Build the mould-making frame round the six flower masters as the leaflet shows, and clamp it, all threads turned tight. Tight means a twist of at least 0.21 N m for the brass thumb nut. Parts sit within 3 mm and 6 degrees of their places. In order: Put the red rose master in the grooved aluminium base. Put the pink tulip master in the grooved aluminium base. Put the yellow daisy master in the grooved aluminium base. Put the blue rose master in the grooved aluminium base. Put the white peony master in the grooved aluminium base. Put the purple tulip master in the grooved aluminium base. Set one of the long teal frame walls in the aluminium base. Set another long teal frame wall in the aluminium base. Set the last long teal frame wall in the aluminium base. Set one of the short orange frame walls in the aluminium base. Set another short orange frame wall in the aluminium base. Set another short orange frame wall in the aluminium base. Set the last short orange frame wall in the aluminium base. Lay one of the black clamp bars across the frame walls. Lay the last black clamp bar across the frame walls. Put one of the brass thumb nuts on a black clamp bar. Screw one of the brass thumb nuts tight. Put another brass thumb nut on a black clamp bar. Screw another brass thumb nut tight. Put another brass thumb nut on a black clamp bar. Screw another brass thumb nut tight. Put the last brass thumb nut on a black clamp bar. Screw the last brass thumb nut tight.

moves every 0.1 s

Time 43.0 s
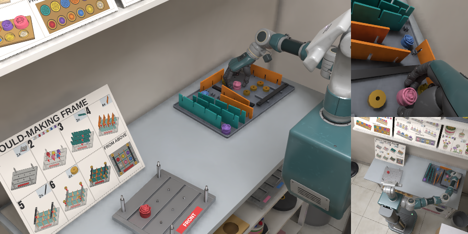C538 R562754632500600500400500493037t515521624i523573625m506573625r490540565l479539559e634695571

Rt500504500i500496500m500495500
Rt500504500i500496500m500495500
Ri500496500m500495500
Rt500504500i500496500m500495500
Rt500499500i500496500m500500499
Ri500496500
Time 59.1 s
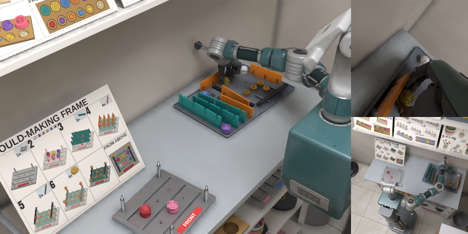C538 R551754642500600500560500580029t515524625i524568626m507568626r490541566l479539560e603696571

Rt501512497i499494499m499494498l501500497
Rr500500497l501500497
Rt501512497i500494498m500493498r500500497
Rr500500497l500500497
R501495499t500511497r500500497
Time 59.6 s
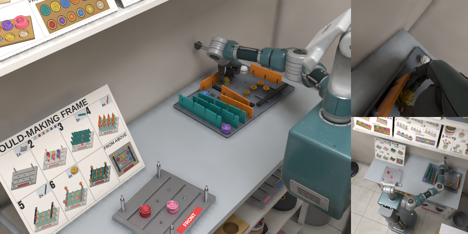C538 R551754642500600500559500580026t516526624i524567625m506567625r490540561l479539555e603696571

R501490499
R500486498i499495499m500494498r500501497l500501498
R500485498
R500489498
Rr499501499l500501499
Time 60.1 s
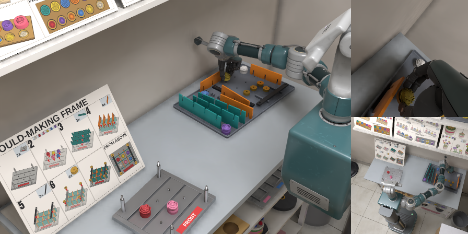C538 R551749642500600500559500580026t516526624i524567625m506567625r491541557l479540552e604694571

hold
hold
R500490499r500501499l500501499
R501480499
R501474498
R501474497e500487502
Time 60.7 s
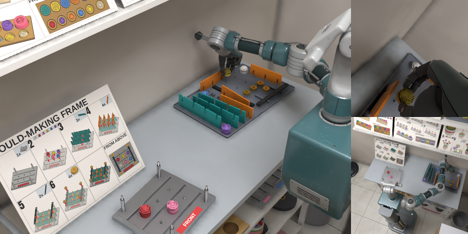C538 R552742642500600500559500580026t516526624i524567625m506567625r490543556l478542551e605691572

R498472495
R497472491
R492476478
R487481466500498500500
R483487455500492500500
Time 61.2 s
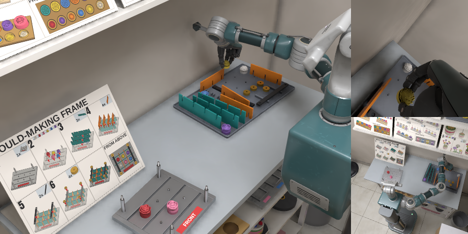C538 R548730634500600500559500581026t516526624i524567625m506567625r490543556l478542551e607686573

R481493450500485500500e513500502
R479497445499484500500e510500501
R477498441499485500500e502503500
R476499439499487500500e496505499
R476500439499487500500e492503499
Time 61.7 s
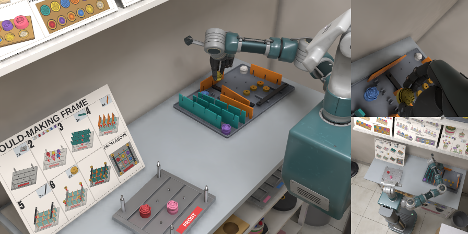C538 R537728607499600501537500593026t516526624i524567625m506567625r490543556l478542551e611687573

R476499439499487500500e485503498
R476499439500487500500e482493498
R476498439500488500500e479477498
R476498439499488500500
R477499440499488499500
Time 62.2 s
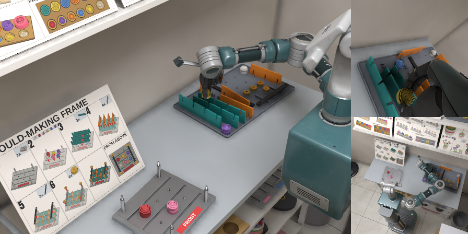C538 R525727576499600501516499599026t516526624i524567625m506567625r490543556l478542551e601682572

R477500440499487499500t499511498
R477499440500487500500
R477498440500488500500
R477498440499488500500
R477499440499488500500
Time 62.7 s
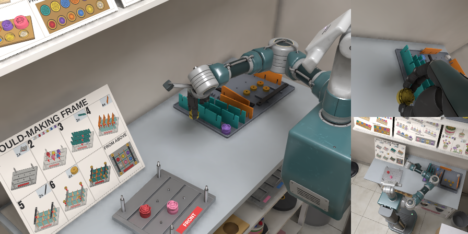C538 R513727546500600500494500600026t515525624i524567625m506567625r490543556l478542551e583684566

R477499440500487500500
R477499440500487500500
R477498440500488500500
R477499441500488500500
R477499441500488500500
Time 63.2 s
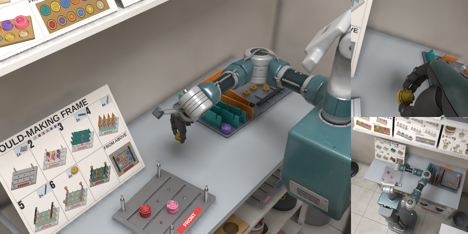C538 R501726516500600500472500596026t514525624i524567625m506567625r490543556l478542551e563685552

R477499440499487500500
R477499440500485500500
R478500442500483501500
R480503448500486501500
R483507456499491500500
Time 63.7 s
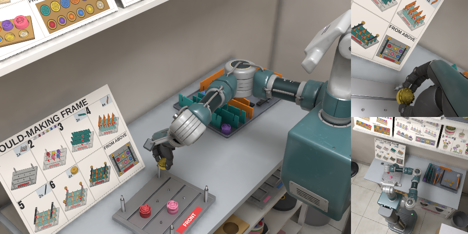C538 R489727487500600501448500586026t514525624i524567625m506567625r490543556l478542551e547686534

R487514465499495500500
R491521474t501512497
R495524485500500501500
R499524494e495465495
R501523499
